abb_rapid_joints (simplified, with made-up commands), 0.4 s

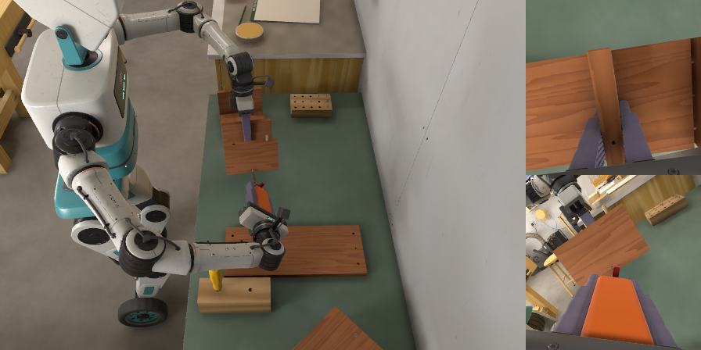R joints 74 63 -98 70 -12 76 111, 482 -243 151, 1 96 -28, 74 -20 -64, 42. L joints 83 23 -87 90 -90 74 66, 482 -1 108, 1 -29 -96, 0 -96 29, 18. Torso joints 367. Base. Camera 398 -1000 1180, 8 62 -78, 99 -14 -1
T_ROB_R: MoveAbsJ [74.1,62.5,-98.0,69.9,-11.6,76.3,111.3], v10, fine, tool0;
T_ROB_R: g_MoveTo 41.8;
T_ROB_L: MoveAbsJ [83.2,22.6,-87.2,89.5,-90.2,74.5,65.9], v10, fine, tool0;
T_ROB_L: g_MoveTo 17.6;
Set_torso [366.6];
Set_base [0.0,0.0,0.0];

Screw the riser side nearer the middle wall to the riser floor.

T_ROB_R: MoveAbsJ [73.6,61.7,-98.1,72.2,-11.4,73.8,111.9], v30, fine, tool0;
T_ROB_R: g_MoveTo 31.9;
T_ROB_L: MoveAbsJ [82.2,23.2,-85.4,90.8,-89.1,71.1,65.0], v50, fine, tool0;
T_ROB_L: g_MoveTo 0.1;
Set_base [0.1,0.0,0.0];
